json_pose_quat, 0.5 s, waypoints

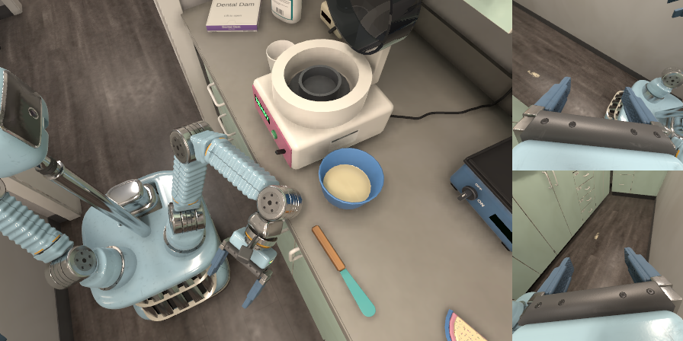R 327 -248 848, 80 38 -46, 47 -87 11, 94. L 381 292 845, 36 -73 -58, -90 -44 0, 94. Camera 506 370 1541, -46 11 -88, 40 91 -9
{"right": {"position": [0.327, -0.248, 0.848], "rotation": [0.080, -0.821, -0.239, -0.512], "gripper": 0.094}, "left": {"position": [0.381, 0.292, 0.845], "rotation": [0.242, 0.756, -0.468, 0.389], "gripper": 0.094}}

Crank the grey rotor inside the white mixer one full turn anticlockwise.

{"right": {"position": [0.326, -0.248, 0.870]}, "left": {"position": [0.381, 0.292, 0.867]}}
